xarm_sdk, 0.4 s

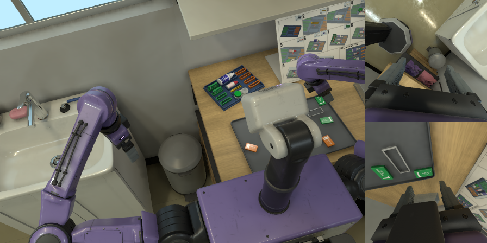R 478 -425 858, 0 -50 -86, 100 0 0, 63. L 340 340 1082, 1 0 -100, 86 50 0, 93. Base. Camera -155 168 1827, 58 -2 -82, -23 -96 -14
right.set_servo_cartesian([477.8, -424.8, 857.6, 179.8, 30.1, 89.7])
right.set_gripper_position(571)
left.set_servo_cartesian([340.1, 339.7, 1081.5, 179.7, 0.1, 120.2])
left.set_gripper_position(839)
base.move(0.0, 0.0, 0.0)

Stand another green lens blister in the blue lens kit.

right.set_servo_cartesian([476.9, -423.7, 838.0, 179.8, 30.1, 90.4])
right.set_gripper_position(22)
left.set_servo_cartesian([340.2, 339.7, 1081.4, 179.7, 0.1, 120.2])
